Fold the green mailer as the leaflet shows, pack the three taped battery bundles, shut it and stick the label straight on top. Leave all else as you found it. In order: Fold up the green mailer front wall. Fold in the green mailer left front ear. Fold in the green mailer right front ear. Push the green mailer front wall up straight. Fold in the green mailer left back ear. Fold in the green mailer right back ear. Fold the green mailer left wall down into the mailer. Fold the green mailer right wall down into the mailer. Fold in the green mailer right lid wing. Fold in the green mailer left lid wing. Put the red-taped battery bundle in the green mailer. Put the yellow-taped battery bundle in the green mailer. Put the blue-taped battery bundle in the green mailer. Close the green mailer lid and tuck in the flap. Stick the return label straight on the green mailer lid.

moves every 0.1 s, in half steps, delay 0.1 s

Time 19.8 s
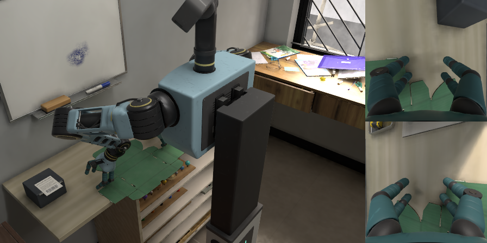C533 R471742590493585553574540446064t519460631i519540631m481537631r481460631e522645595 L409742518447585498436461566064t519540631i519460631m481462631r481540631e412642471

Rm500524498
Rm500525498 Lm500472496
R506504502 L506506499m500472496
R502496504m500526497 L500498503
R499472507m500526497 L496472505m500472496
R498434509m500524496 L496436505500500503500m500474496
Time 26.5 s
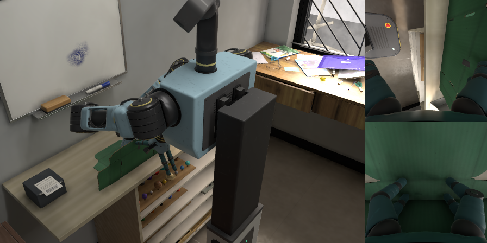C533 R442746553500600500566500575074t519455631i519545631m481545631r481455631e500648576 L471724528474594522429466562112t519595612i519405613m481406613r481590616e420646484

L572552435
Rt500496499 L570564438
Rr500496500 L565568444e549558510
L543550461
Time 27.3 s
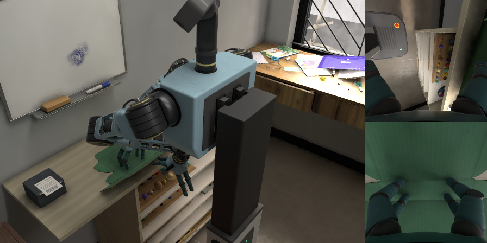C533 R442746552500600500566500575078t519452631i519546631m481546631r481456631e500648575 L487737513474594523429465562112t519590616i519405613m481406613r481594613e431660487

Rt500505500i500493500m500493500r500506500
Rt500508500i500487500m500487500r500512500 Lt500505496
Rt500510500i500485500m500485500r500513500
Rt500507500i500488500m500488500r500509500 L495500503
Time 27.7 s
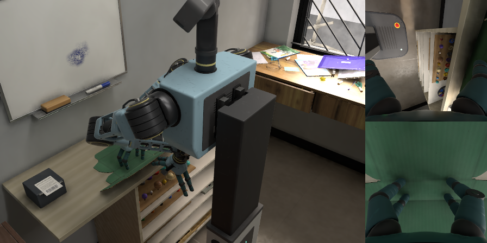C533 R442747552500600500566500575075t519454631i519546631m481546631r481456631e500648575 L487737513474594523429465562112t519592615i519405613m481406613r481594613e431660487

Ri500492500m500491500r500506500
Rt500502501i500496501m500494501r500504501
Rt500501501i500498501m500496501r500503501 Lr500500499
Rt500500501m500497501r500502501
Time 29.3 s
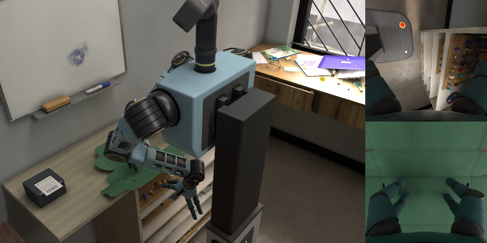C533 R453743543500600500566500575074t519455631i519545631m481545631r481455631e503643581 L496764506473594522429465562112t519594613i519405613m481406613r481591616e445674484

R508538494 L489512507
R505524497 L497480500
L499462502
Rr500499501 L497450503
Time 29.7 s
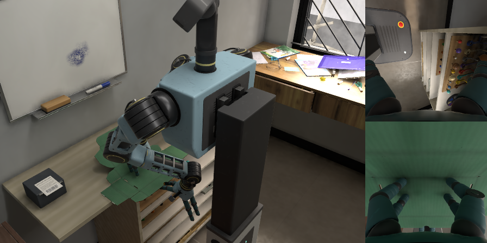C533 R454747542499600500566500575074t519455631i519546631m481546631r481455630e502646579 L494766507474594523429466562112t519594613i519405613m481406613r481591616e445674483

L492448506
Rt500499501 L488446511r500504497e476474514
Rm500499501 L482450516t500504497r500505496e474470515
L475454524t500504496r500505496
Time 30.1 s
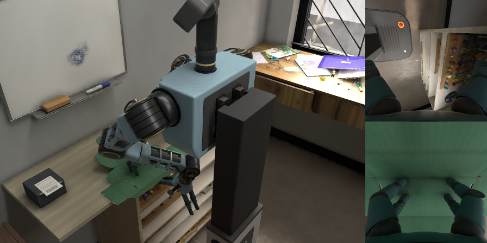C533 R454747542500600500566500575074t519455631i519546631m481546630r481455631e502646579 L493758508475594522429467562112t519591615i519405613m481406613r481591616e441671484

L468462528t500506494r500507494
Rt500498500r500498501 L461470535t500508492r500509492
Ri500498501m500499502 L455480538t500511490r500511489
L454492540t500511489r500512488
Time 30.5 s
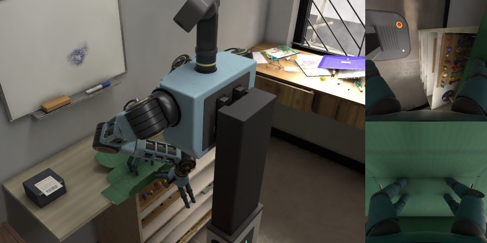C533 R454747542500600500566500575074t519455631i519546631m481546631r481455631e502646580 L489752512475594522429467562112t519591616i519405613m481406613r481590617e436666485

Rr500498501 L455506538t500507492r500509490
L456518537t500502497r500507492
L464520530t500501499
L476516519r500502497
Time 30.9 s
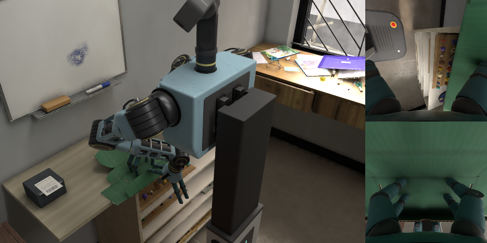C533 R454746542500600500566500575074t519455631i519546631m481545631r481455631e502646579 L482753518474594523430465562112t519597611i519405613m481406613r481599608e433664486

Lt500501499r500500499
Lt500498502r500499501
Lt500496503r500498502
Ri500498500 Lt500496504r500497503
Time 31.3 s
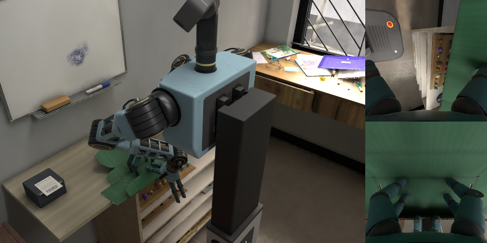C533 R454746542500600500566500575075t519455631i519546631m481545631r481455631e502646579 L480753520472593524430463561112t519599608i519405613m481406613r481599607e433663486

Lt500496503r500496503
Lr500497501
L508506491t500497502r500497501
L522498477
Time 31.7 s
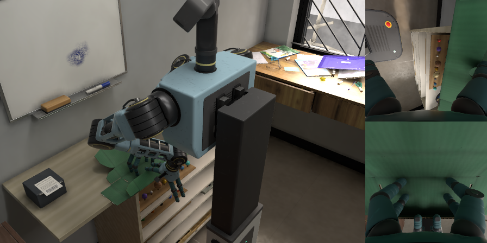C533 R454746542500600500566500575075t519455631i519546631m481545631r481455631e502646579 L479752521471593525430462561112t519594613i519405613m481406613r481594613e433663486

L537494465e506504502
L548496454t500500499
Rt499499500 L554506448r500500498
L555522447
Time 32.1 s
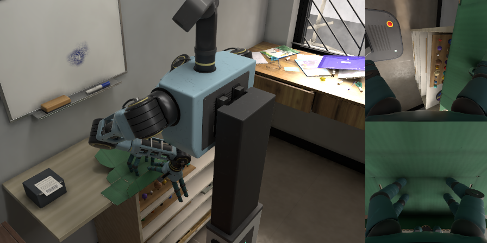C533 R454746542500600500566500575075t519455631i519546631m481545631r481455631e502646580 L483749517471592526430461560112t519594613i519405613m481406613r481594613e433663486

L546532455r500500499
L525526476r500503496
Rr500497500 Lt500505496r500508493
Rt501500500 Lt500506495r500509492
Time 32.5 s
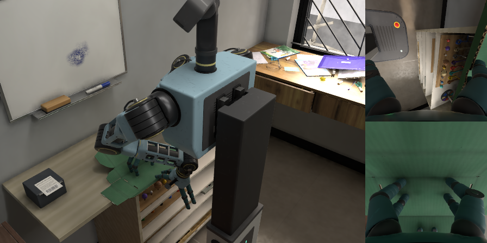C533 R454746542500600500566500575075t518454631i519545631m481545631r481455631e502646579 L490753511473593524430464561112t519589617i519405613m481406613r481588618e438668486

Lt500506495r500510491
Rm500499500 Lt500503498r500509491
Lr500509491
hold
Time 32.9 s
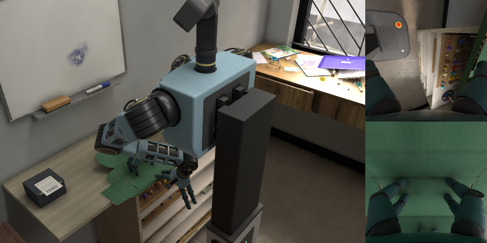C533 R454747542500600500566500575075t518454631i519545631m481545631r481455631e502646579 L490753511474594523429465562112t519595613i519405613m481406613r481592615e438668485

Rm500500501 Lr500508492
Rt500501501 L500502497r500499501
Lr500496504
hold
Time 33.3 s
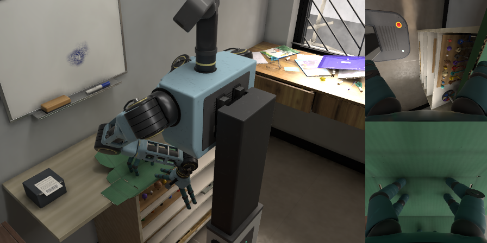C533 R454747542500600500566500575075t518454631i519545631m481545631r481455631e502646579 L491753511474594523429465562112t519595612i519405613m481406613r481598609e438668485

L500502500t500499501r500497503
Rt501501500 Lt500498501r500499501
hold
L500498497t500499500i500506504m500505504r500494504
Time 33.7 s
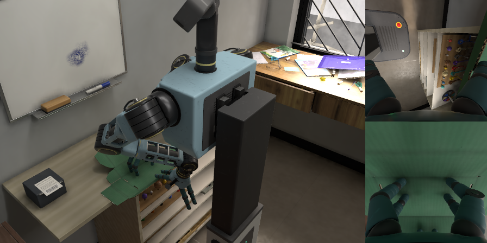C533 R454747542500600500566500575075t519454631i519545631m481546631r481455631e502646579 L491753511474594523429465562112t519594613i519405613m481406613r481595612e438668485

Rt501502500i500498501m500499501 L493480474i500514509m500513509r500486509
L484458447i500513508m500513508
Rt500502500 L464444431497500497500t500504497i500513508r500501499e444468477
L447440430495500496500i500512508m500509506e429454469
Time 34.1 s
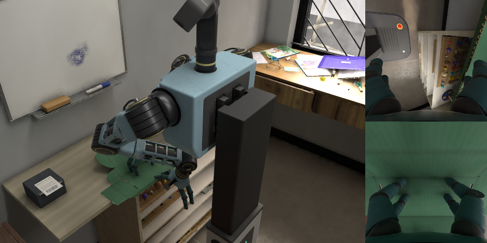C533 R454747542500600500566500575075t519454631i519545631m481546631r481455631e502646579 L489749506474594523429466562112t519590616i519417620m481417621r481584620e435667484

Rr500496501 L427444441492500494500i500512508m500510506e417436459
L411450454492500491500i500512508m500513508e411420447
L401454462491500489500i500513505m500515507e410406436
Ri500498501 L398456467491500489500i500513503m500513505e415396427
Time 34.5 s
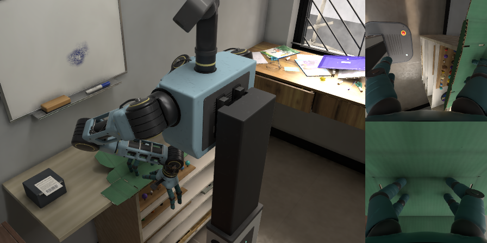C533 R454747542500600500566500575074t519455631i519546631m481546631r481455631e502646579 L477740496478596520428471563112t519595613i519430629m481428628r481589617e423658478

L396456468488498490500i500513501m500512502e426402404
Rt500501501 L398456469488500490500i500513500m500513501e439416371
L397456471488500490500i500512500m500512500e453428338
L397458474491500489500i500512500m500512500e476442326
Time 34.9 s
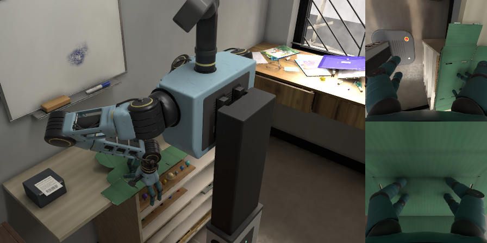C533 R454747542500600500566500575074t519455631i519546631m481546631r481455631e502646579 L461733491484598513427480565112t519595613i519445631m481443631r481589617e409642463

Rm500498501 L397474489489500488500i500512500m500511500e495460353
Rr500495500 L396490509489500488500i500512500m500512500e506478393
R506524499 L400512536489500488500i500512500m500512500e508502447
Ri500497501 L407528555491500489500i500512500m500512500e506522487
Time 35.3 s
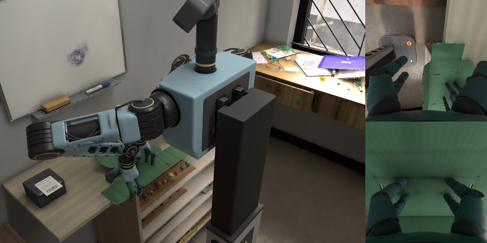C533 R454746542500600500566500575074t519455631i519546631m481546631r481455631e503646580 L444729489491599507426489566112t519595613i519458631m481456631r481589617e407634438

Rt499501500 L416542566491500489500i500506500m500512500e501528527
R506518499 L422550568491500489500i500505500m500505500
R508482499500502500500t499501500 L433564561494500492500i500504500m500505500
R510438501498506499500r500495500 L448574550497500495500t500497503i500507499m500506499r500495504
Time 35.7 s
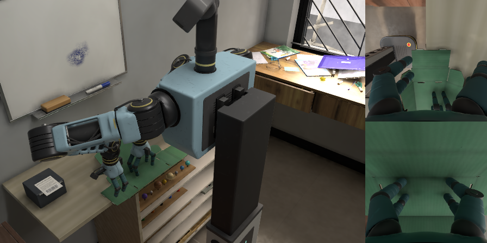C533 R454746542500600500566500575074t518455631i519545631m481545631r481455631e502646580 L430736499498600501426498567112t519595613i519466631m481467631r481589617e407637439

R508404509497518500500r500497500e514436540 L469560531t500490508i500520495m500520495r500482511
R508392522494532501500t501499500i500501500m500501500r500502500 L488534514t500490507i500501500m500502500r500490506
R507406532494544501500i500502499m500501499r500503500 Lt500489506r500490506
R505422541493548499500r500504500 Lt500491504r500489506
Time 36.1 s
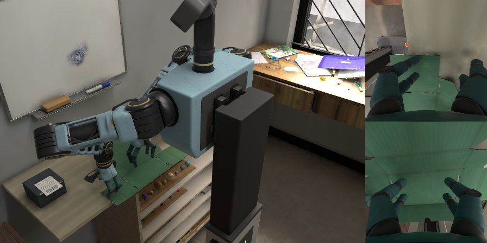C533 R455733544499600498574502567072t518455631i519543632m481544632r481452631e504638585 L424745504500600500425501567092t519585620i519477630m481477630r481578624e408642447

R501436545493550499500 Lt500490506m500495501r500487507
R497446547491550498500 Lt500489507r500488505
R493454546491550498500 Lt500489507r500489503
R488460545491550498500 Lt500488506r500488501
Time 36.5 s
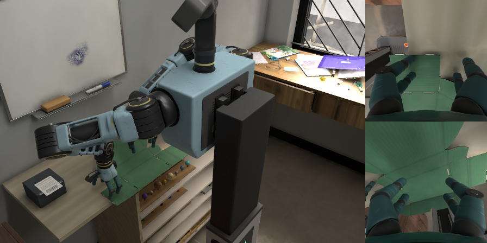C533 R455723551499600494590504544074t519455631i519545631m481545631r481454631e511632592 L424745505500600500425500567087t519573627i519470631m481470631r481566630e408642447

R481466544493550499500 Lt500488503r500487500
R477472543493548499500 Lt500489502r500488500
R468480544493548499500 Lt500487500r500489500
R463488545493548499500 L503502500t500488500r500488500
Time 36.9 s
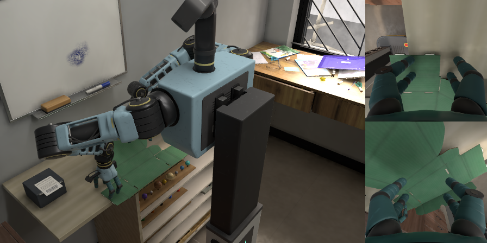C533 R451717558497599490598504517074t519455631i519545631m481545631r481455631e515630595 L424745504500600500425500567073t519559631i519470631m481470631r481552631e408642447

R457494545493550499500 L503508500t500489500r500488500
R454496545494550501500 L503516500t500489500r500488500
R453496544494550501500 L501522498t500488500r500488500
R453496544494548501500 L501524498t500489500r500490500
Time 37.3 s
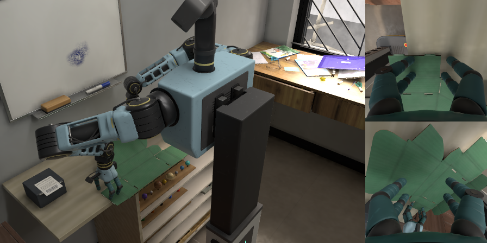C533 R444716566495599487599504488074t519455631i519545631m481545631r481455631e514631594 L424746505500600500426500567059t519545631i519470631m481470631r481539631e408643448

R453498544494550501500 L501524498t500489500r500495500
R450498547494550501500 Lt500497500i500505500m500505500r500494499
R447498547494550501500 Lt500488498i500518496m500518496r500479495
R447500547494548501500 Lt500481495i500530490m500530490r500466489
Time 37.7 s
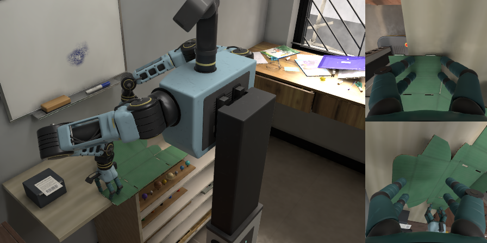C533 R436715573491599486592502461074t519455631i519545631m481545631r481455631e511633592 L425747504501600499426501567047t519535631i519471630m481471630r481533631e408643448

R449500546493548502500 Li500532489m500532489r500469490
R450498544493548502500 Lt500492498i500519495m500517495r500477494
R467496530496536502500 Lt500508503i500498503m500496503r500499501
Lt500516506i500471510m500473509r500522507
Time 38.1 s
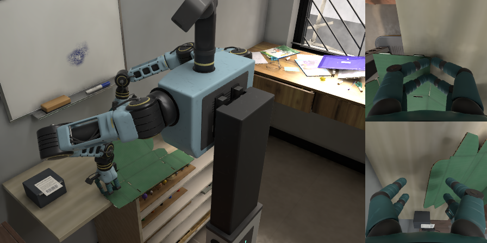C533 R427715581487598484578500437074t519455631i519545631m481545631r481455631e507636588 L424748505499600500425499567002t519516626i519498622m481497623r481509624e408644449

Lt500518506i500472508r500526507
R499500502500502500500 Lt500519505i500469507m500471507r500527506
R500500500 L499500502500500500500t500515502i500470505m500472505r500512501
Lt500512501i500471504m500472504r500503500
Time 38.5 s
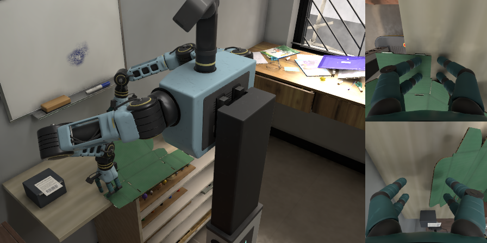C533 R426715582486598484574500433074t519455631i519545631m481545631r481455631e506636587 L424747505499600501425499567033t519531632i519482628m481483628r481532631e408643448

R501498498 Lt500504500i500473503m500473503r500497499
Lt500494499i500478502m500478502r500496500
L506508492t500492499
Lt500493499i500489501m500489501
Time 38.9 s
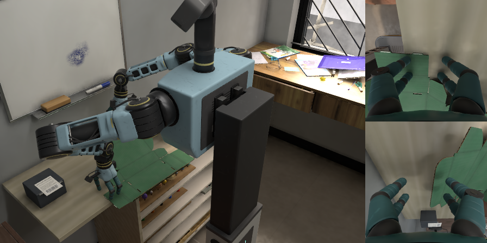C533 R426715582486598484574500433074t519455631i519545631m481545631r481455631e506636587 L423746506499600500425499567058t519536632i519461631m481461631r481532631e408643448

Li500494501m500495501
Lt500498500i500500501m500501501
Li500504501m500505501
L503508497i500507501m500509501
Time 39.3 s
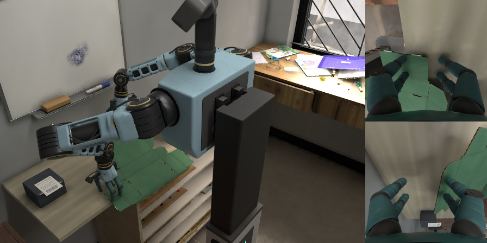C533 R426715582486598484574500433074t519455631i519545631m481545631r481455631e506636587 L424747505500600500425500567059t519531631i519455632m481455632r481531631e408643448

R503500497 L506516492502500501500i500509500m500511500
R504498495502498501500 L510526488i500511500m500513500
R503500497 Li500512500m500514499
L506526492t500491498i500511499m500511499r500485497
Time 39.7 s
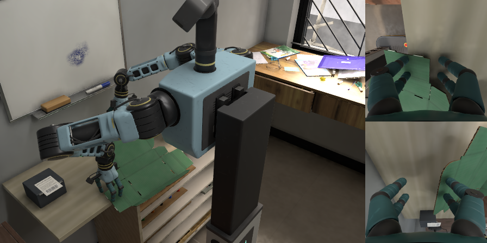C533 R426715582486598485575500433074t519455631i519545631m481545631r481455631e506636587 L425747504499600500425499567056t519532631i519460632m481459632r481533631e408643448

Lt500480495i500524496m500523496r500470492
Lt500473492i500535491m500534491r500459485
Lt500482494i500534491m500534491r500465488
R499500502 L492518504502500501500t500491498i500523495m500522495r500485495
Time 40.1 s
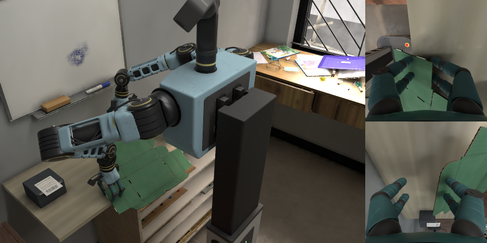C533 R427715581486598485575501434074t519455631i519545631m481545631r481455631e506636587 L427748503500600499426501567026t519512626i519470629m481470630r481507624e408644448

Lt500522507i500498503m500498502r500531510
Lt500523507i500495503m500495503r500539510
Lt500528507
Lt500525504r500527504
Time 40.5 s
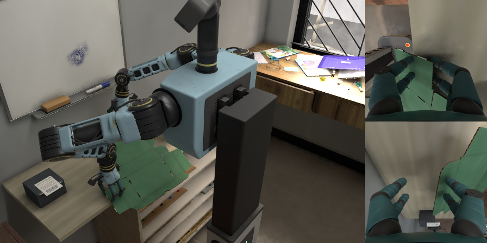C533 R427714581486598485575501434074t519455631i519545631m481545631r481455631e506636587 L427748503500600499426500567034t519518628i519468631m481467631r481517628e409644448

Lt500523503i500502501r500523503
Lt500521502i500503501m500504500r500520502
Lt500517502i500504501m500505500r500517502
R508508494498502499500 Li500505500
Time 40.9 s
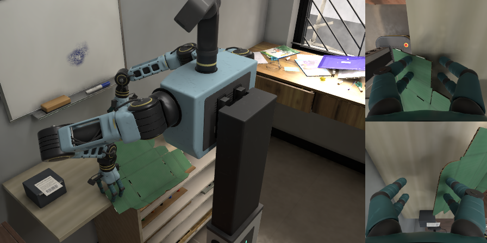C533 R427714581486598485575501434074t519455631i519545631m481545631r481455631e506636587 L426747503499600501426498567053t519534631i519466632m481465632r481534630e408644447

R526518478498504499500 Li500506500m500506499
R544528466498506499500 Lt500506501m500507499r500508501
R552534460498506499500 Lt500504501i500507499m500507499r500506501
R544548466 Lt500502501m500508499r500505501
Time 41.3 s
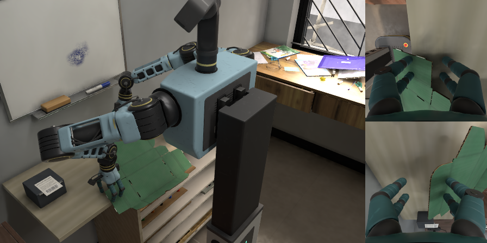C533 R432717578485598485573501432074t519455631i519545631m481545631r481455631e509636590 L426747503498600501426498567055t519538631i519466632m481466632r481537631e408644447

R529562477 Lt500501501i500508499r500503502
R518556484 Lt500499501m500509499r500502502
R516530484 Lt500498501i500509500r500500502
R517502483 Lt500497500i500510499r500499501
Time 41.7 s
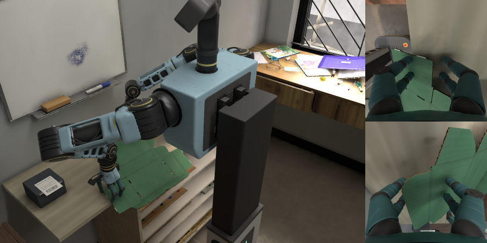C533 R438725573486598485572500431074t519455631i519545631m481545631r481455631e513638592 L426747503498600502426497567055t519537632i519466631m481466631r481536632e408644447

R518482481 Lt500496500m500511498r500499501
R518472481 Lt500495500i500512499r500498501
R517470483500500497500 Lt500494500m500512498r500497501
R523458475501500496500 Lt500493500i500514499m500513498r500496501
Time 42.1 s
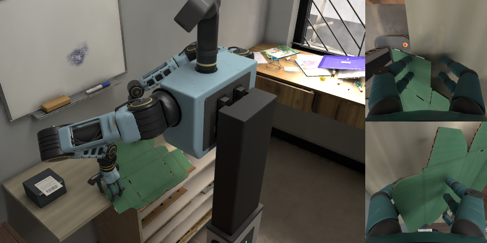C533 R441722570485598485572500431074t519455631i519545631m481545631r481455631e515636594 L426747503498600502426497567055t519536632i519465632m481466631r481535632e408644447

R536440463502500494500 Lt500492500i500514498m500514498
R549428447505500494500 Lt500491500i500515498r500495501
R561426439506500492500 Lt500490500i500516498m500515498r500494501
R568434431508500491500e514444512 Lt500490499i500517497m500516497r500493500
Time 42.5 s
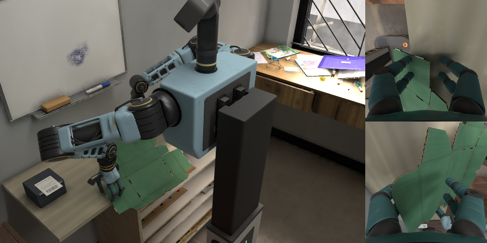C533 R448712563487598487572501431074t519455631i519545631m481545631r481455631e519630597 L426747504498600502426497567054t519535632i519465632m481466631r481535632e408644447

R573446425506500490500 Lt500489499i500518497m500517497
R578462422507500488500 Li500519497r500492500
R582476417507500488500 Lt500492499i500519497m500518497r500490500
R585488417509498489500 Li500520496m500519497r500489499
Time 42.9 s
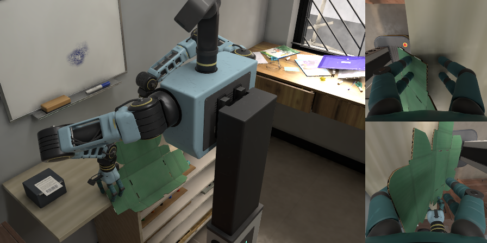C533 R461704551492599492572501430074t519455631i519545631m481545631r481455631e521622599 L426747504498600502426497567048t519530631i519465631m481466631r481535632e408644447

R586496416507498488500 Li500521496
R585506417506500490500 Li500521496m500520497r500487499
R583516416506500490500e456504474 Lt500498500i500521496m500520496r500486499
R582526417503500490500 Li500522496m500521496r500485499
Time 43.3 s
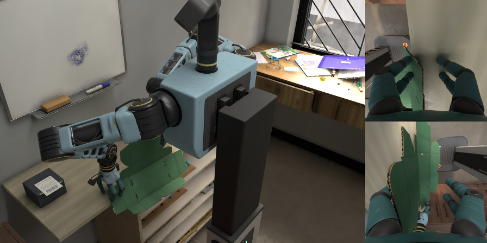C533 R475703537496600497572501431074t519455631i519545631m481545631r481455631e519620597 L426747503498600502425497567045t519527631i519466631m481466631r481536631e408644447

R579536420499498489500 Lt500499500i500523495r500483498
R573542428490500484500 Li500524495m500522495r500482498
R567546436481500476500 Lt500499500m500523495r500481498
R558548447473500470500 Lt500500501i500525495r500482498
